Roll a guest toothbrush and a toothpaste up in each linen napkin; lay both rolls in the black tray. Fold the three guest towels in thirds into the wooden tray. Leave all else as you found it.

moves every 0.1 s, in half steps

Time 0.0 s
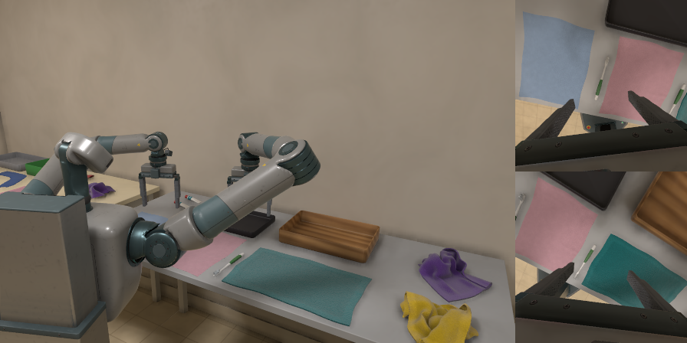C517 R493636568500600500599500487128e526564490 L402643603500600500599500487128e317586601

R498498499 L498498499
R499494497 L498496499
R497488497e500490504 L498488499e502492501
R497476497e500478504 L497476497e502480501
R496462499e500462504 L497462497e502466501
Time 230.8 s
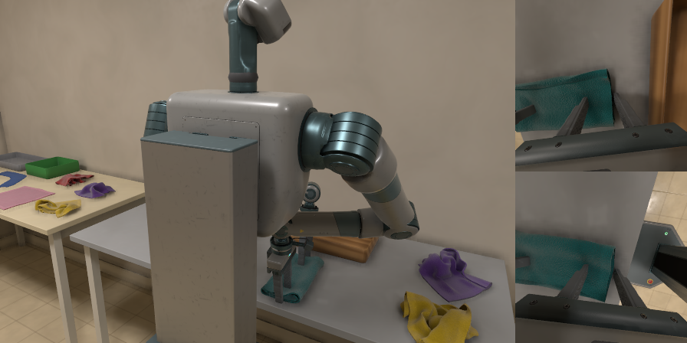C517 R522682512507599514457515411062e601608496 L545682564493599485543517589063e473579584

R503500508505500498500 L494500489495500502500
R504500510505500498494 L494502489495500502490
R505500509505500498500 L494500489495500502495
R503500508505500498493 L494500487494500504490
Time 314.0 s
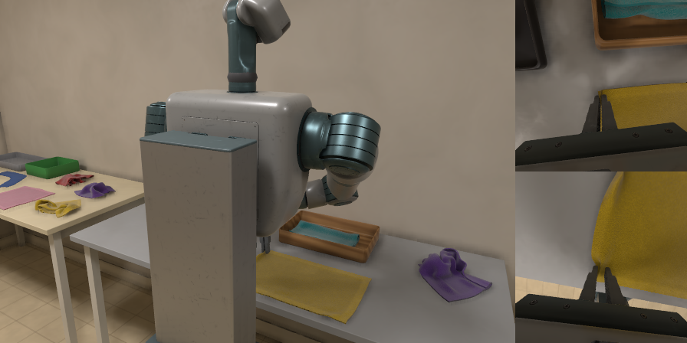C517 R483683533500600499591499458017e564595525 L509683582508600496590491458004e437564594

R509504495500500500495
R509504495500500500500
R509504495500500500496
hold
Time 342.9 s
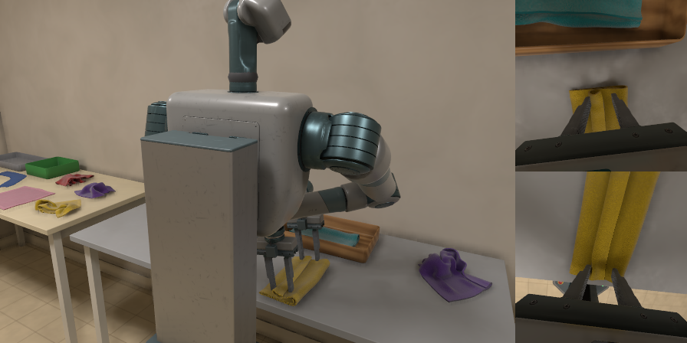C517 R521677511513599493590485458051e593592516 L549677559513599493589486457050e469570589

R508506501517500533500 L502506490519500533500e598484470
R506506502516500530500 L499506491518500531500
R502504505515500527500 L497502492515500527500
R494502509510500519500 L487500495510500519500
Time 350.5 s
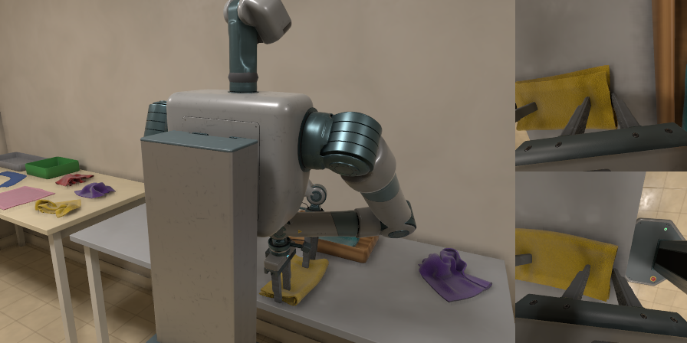C517 R521682511508599514451517415052e599608498 L548682558491598485550518585050e479578582

R503500508506500496493 L495498491494500504496
R505502509508500497500 L493500491494500504500
R503500508508500497495 L495498491494500504494
R505500509509500495500 L494500489492500503500
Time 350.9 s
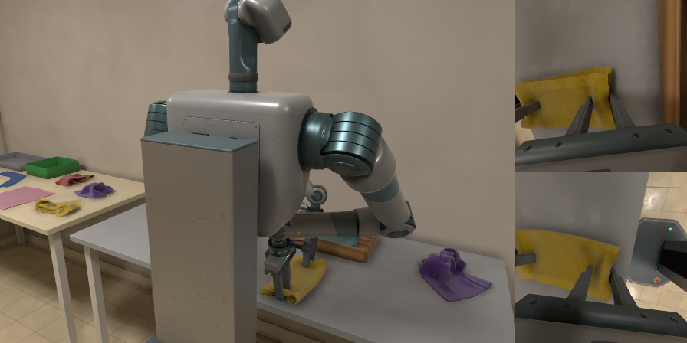C517 R522682512510598518451520415040e599608498 L547682557489598481550521584040e479579582

R503500508509500495495 L495498491491500505495
R505500509511500494500 L496500490491498505500
R504500506511500494494 L495498491489498506494
R505500509514500493500 L495500491489500506500
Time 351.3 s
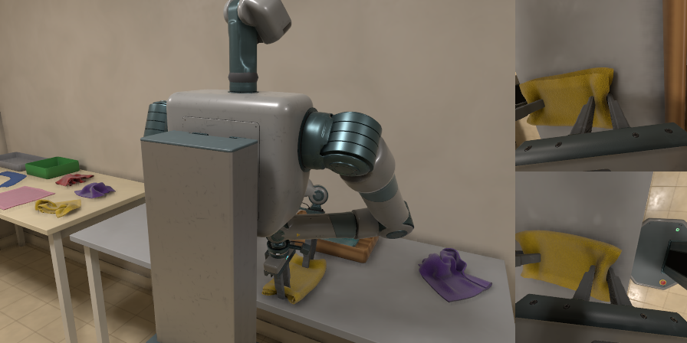C517 R522682514513597522452526416030e598609499 L547682555487596477549527583030e480580581

R504500506511500494495 L495498491489500506495
R505500509509500495500 L493498491
R504500506 L493498491
L496498494497500501500
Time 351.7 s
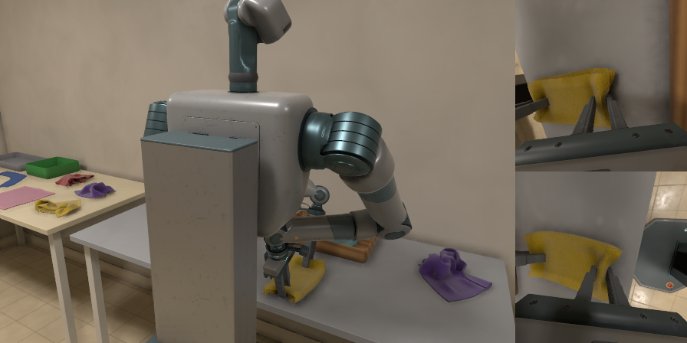C517 R523682515515595527453531418025e596610499 L546682554484595472548532582026e481581581

hold
R501500503503500499494 L499498497500500500494
hold
hold
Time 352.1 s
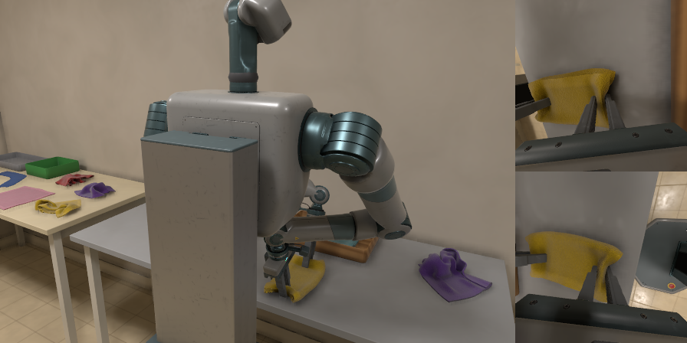C517 R523682515516595528453532418020e596610499 L546682554484595472548533582021e480581581

R500498500500500500500 L497500497500500500500
hold
R500500500500500500494 L499500497500500500493
hold
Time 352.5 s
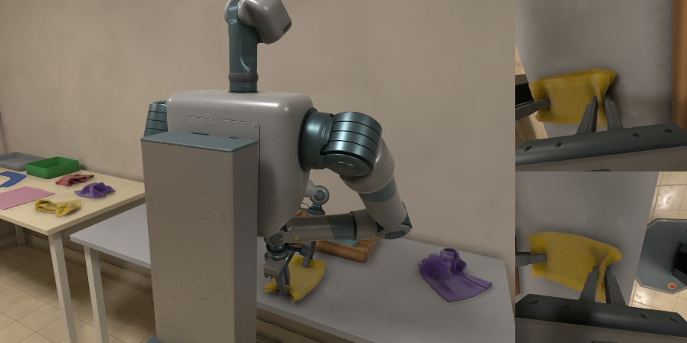C517 R524682515516595528453532418016e596609499 L546682554484595472548533582017e480581581

hold
hold
R498500499500500500493 L498500499500500500493
hold
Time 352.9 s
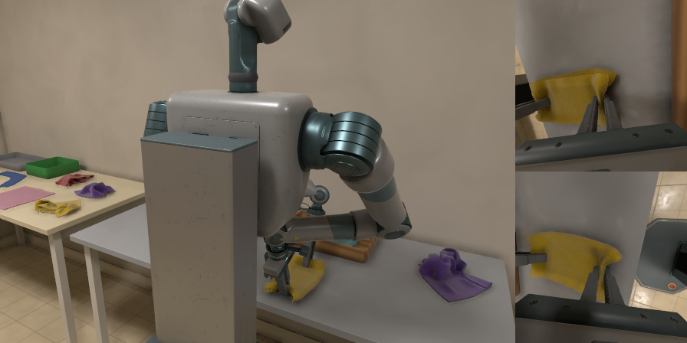C517 R523682515516595528453532418014e596609499 L546682554484594472548533581014e480581581

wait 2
R500500500500500500493 L498502499500500500493
hold
R500502500500500500494 L498502499500500500493
R500502500500500500494 L501500498500500500493
R501502498500500500494 L500500500500500500494
hold
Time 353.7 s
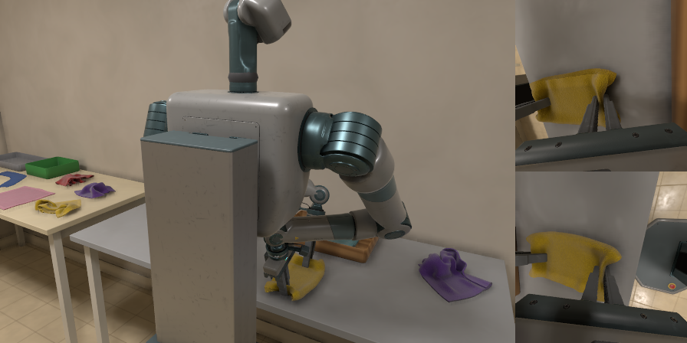C517 R523682515516595528453532418012e596609499 L546682554484594472548533581013e480581581

L498502499
hold
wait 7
R498486499495500502500 L499486497503498499500
R498468499491502505500 L499468497508498497500
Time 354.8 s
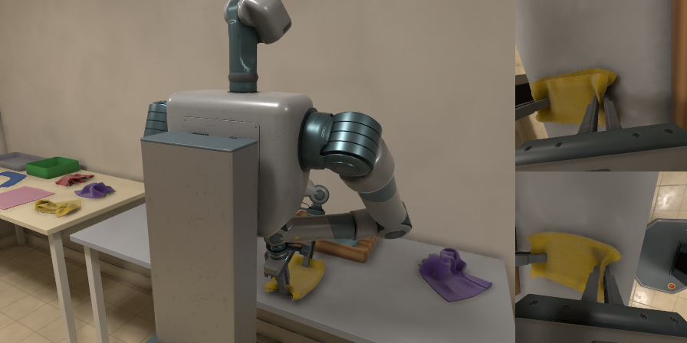C517 R523681515516595527453531418012e596609499 L546681554484595472548532582011e480581581

R498446499489502506500e519456529 L501444498511500494500
R500430500486500507500e522430547 L500428500514500493494
R504420501486496507500e527418552 L500420504514498491494
R509418504484492509500e536418540 L499418513514492493495
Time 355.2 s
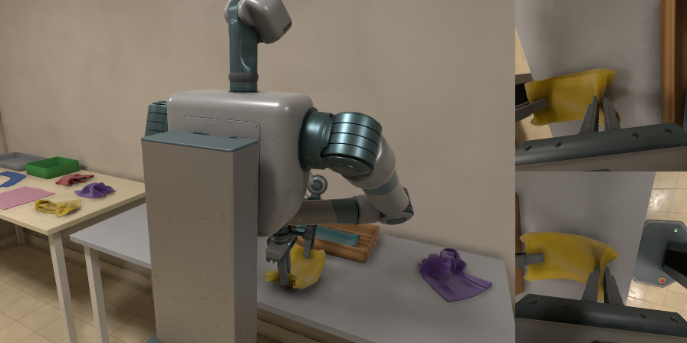C517 R524670516512597521452524416011e599601505 L546670554488597479548524584011e478573585

R518420509484486507500 L497420523514486493500
R526422515486480507500 L499420530513480494500e473440526
R533430520487476506500 L499430536511476494500e476442523
R536442523490474504500 L497440540510474496500e476454518
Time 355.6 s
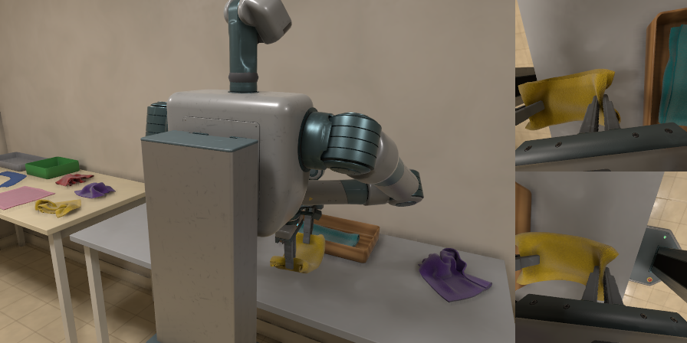C517 R528658519506599514460516410011e607588509 L546658559494599485540516590010e473563589

R537456527492472503500 L497456540508472497500
R538468530495472502500e552450482 L496466542505472498500
R539476533497470503500e550456477 L495476541503470499500
R542480534497468501500e548458476 L494480543503468499500
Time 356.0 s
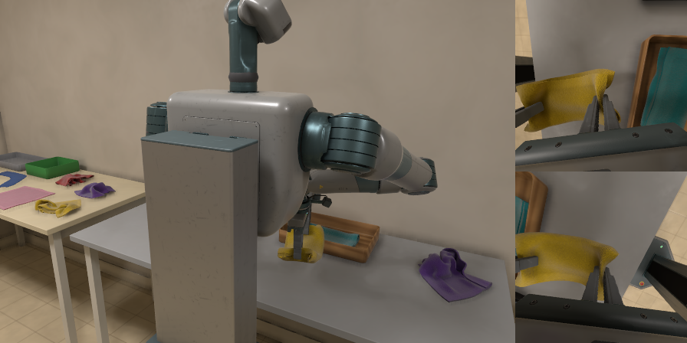C517 R534653524503599512475512404011e615579507 L545653566497599487526514596010e469559591

R545482537498466499500 L496482543503466499500
R547482540498466499500 L495482545503466499500
R548484543500466500500 L496484548502466501500
R549486545500466500500 L495486550502464501500
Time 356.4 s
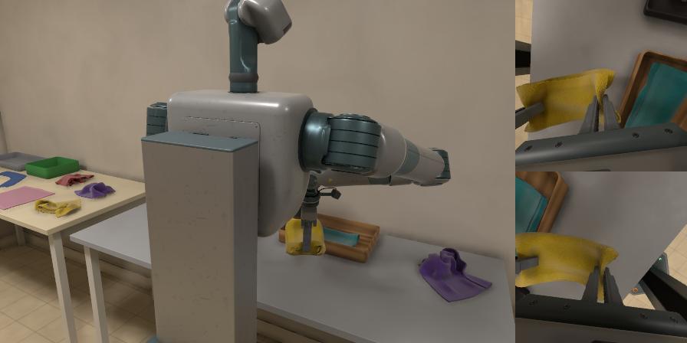C517 R542651530501599511493511401011e622571504 L545650574500599487508513599010e465557593

R550488548500464500500 L495488550502464501500
R552488548502464501500 L495490550500464500500
R551490550502464501500 L495490550500464500500
R550492554503464499500 L497492551500464500500
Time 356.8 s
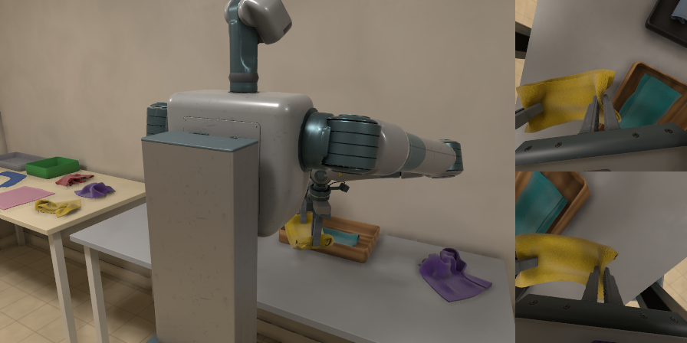C517 R550649539498599511512512401011e628564500 L544649582502599487488513598010e462557593

R547494555501464498500 L500492549502464501500
R546494557501464498500e512462496 L502494550502464501500
R547496561500464500500 L502496550502464501500
R548496564500464500500 L502498550500464500500
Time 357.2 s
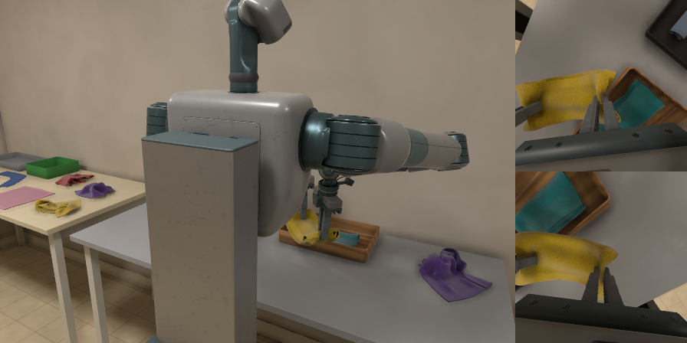C517 R558649548496599511531511405011e630559499 L545648590504599488469512594010e460557594

R548498569500464500500 L504500549501464498500
R549500571501464498500 L504500549501464498500
R552500576501462498500 L505500552503464499500
R552500581503462499500 L505500552502462501500
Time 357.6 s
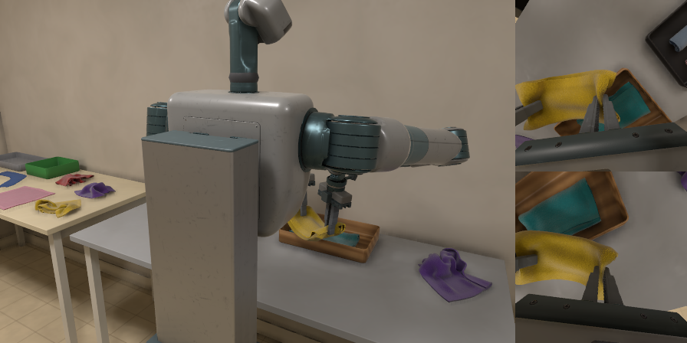C517 R566649560495599509549511413011e630555500 L545649599506599489452512587010e460557594

R555500584502462501500 L507500552502462501500
R553502583502462501500 L508502550500462500500
R553502583502464501500 L508502550501464498500
R550502580503464499500 L509504549501466498500
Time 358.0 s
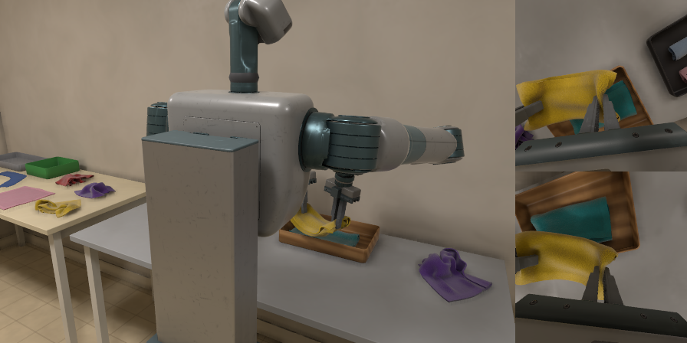C517 R575650574492599508565511425011e628555502 L547649607508599491435512575010e461558593

R548502579503466499500 L509504549501468498500
R545504576503468499500 L510504545502468501500
R543504571501472498500 L512504541502472501500
R539506565501474498500 L513504537502474501500
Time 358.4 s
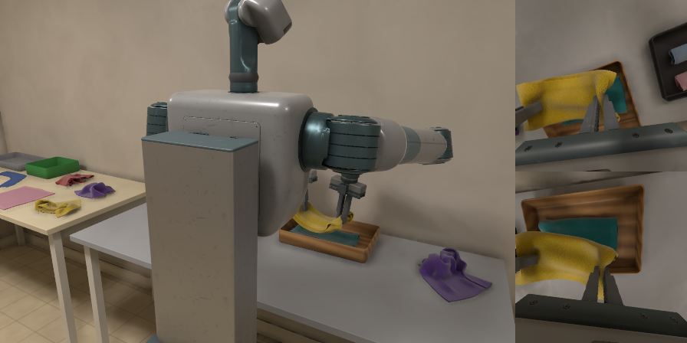C517 R582651587491599507576512436011e623556507 L549651615510599492424512564010e464559593

R537510560501478498500 L513510537502478501500
R534516556501480498500 L514516536502478501500
R533524554501482498500 L515524534502480501500
R530532550501482498500 L513532533502482501500
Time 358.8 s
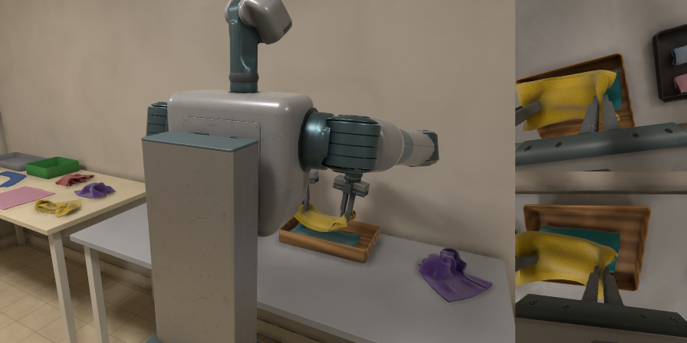C517 R588654596490599505583511445011e617560513 L551654621510599494417512555010e469561591

R524536542501486496500 L511536526502486501500
R518540531501488496500 L507540520502490501500
R510544517 L504542510
R506546507501496498500 L500546504502496501500
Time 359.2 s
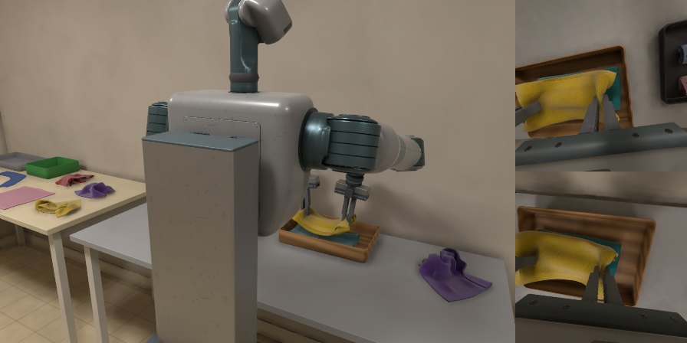C517 R591661602491599505586510450011e609565517 L553661624510599494415511551010e474566588

R503550499 L500548500
R499550497 L499550497
R499542497 L497544497
R499532497 L496532499
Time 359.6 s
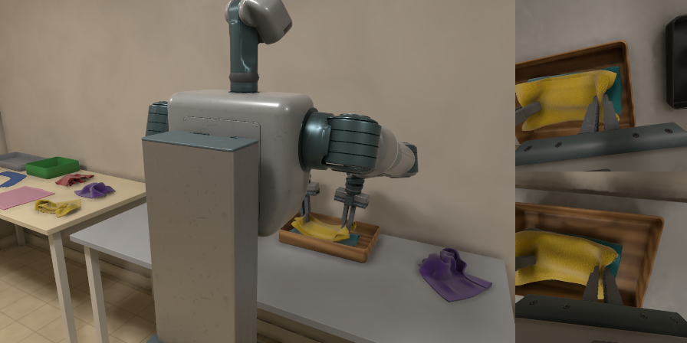C517 R591669602491599505586510450011e605570518 L553669624510599495414511551010e477571586

R499518497 L497520497
hold
L499500497
hold
hold
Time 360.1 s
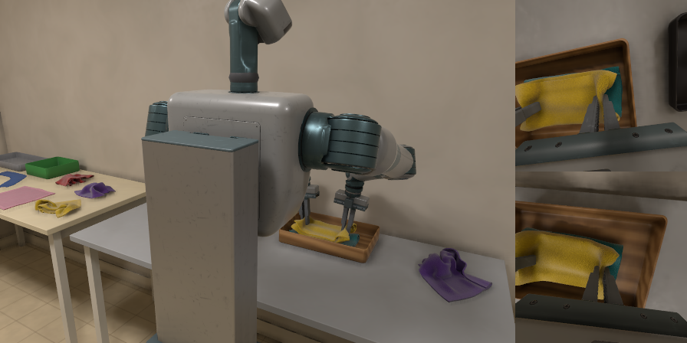C517 R591671602491600505586510450011e604572519 L553671624510599495414511551010e478573585

hold
hold
R500496496
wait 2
R500496496 L497496497499498502500
hold
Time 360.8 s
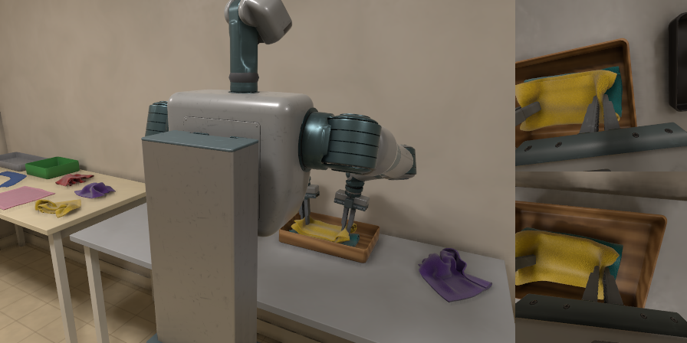C517 R591671602491599505586510450011e604572519 L553671624510599495414511551010e479573585

hold
hold
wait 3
L499498497
R497496497500498500519 L499498497500500500519
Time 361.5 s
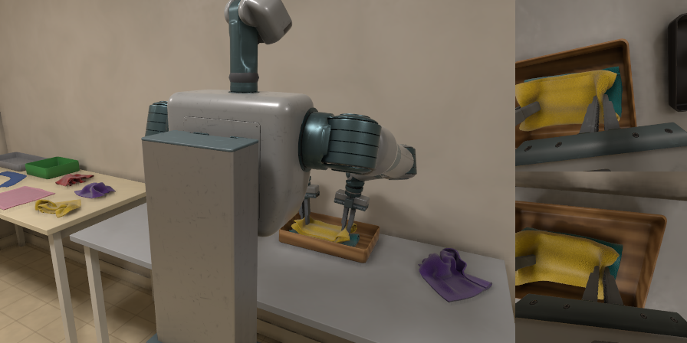C517 R591671602491599505586510450011e605572518 L553670624509599494414511550010e479573584

R503496493498500499500 L493498502
R511496487499500497535 L485496505502500501540
R519496484497500497500 L477496510503500503529
R524494482498500495500 L471494512504500506500
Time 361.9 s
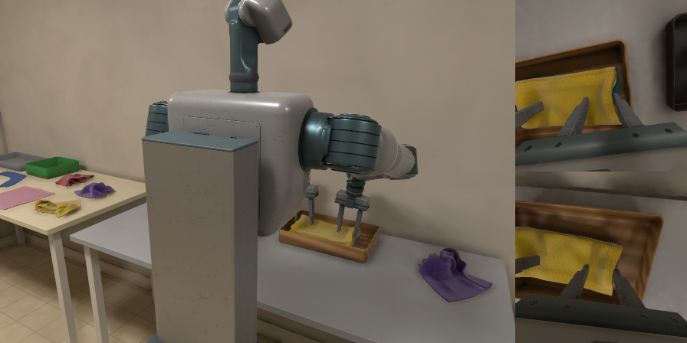C517 R593671600492600504586509450058e606571518 L551671625509600495414510551058e478572585

R521486485498500495500 L475486509504500506500
R515472489498500495500 L483472506
R507454492498500495500 L491454501503500503500
R502434494498500495500 L494436500503500503500
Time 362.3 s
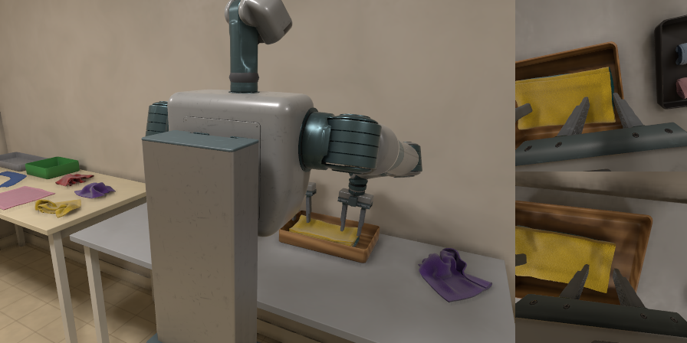C517 R596667599495600503586506449058e608569517 L548667627506600497414507551058e476570587

R500422496 L494424498502500505500
R500420496497500497500e510450508 L494418498e497448512
R506426490497502497500 L494422493501502503500
R514434480497504497496 L487426490503506503500
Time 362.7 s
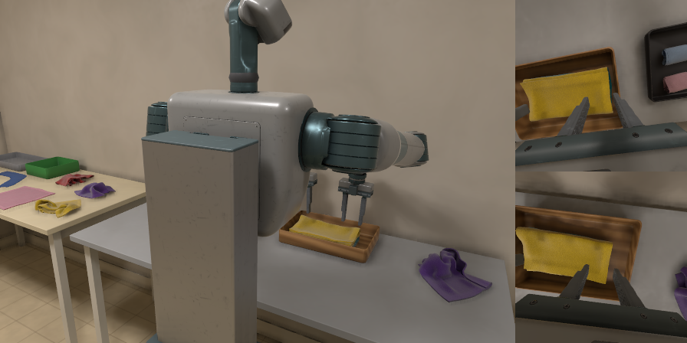C517 R596656598497600502586503449058e611560517 L548655627504600498414504551058e473561590

R531442461497508497500 L478430485503512503500
R544446442497512497500 L466432476503520503497
R561450423497516497500 L457436468500526504500
R572456410496520499496 L451438461500530504500
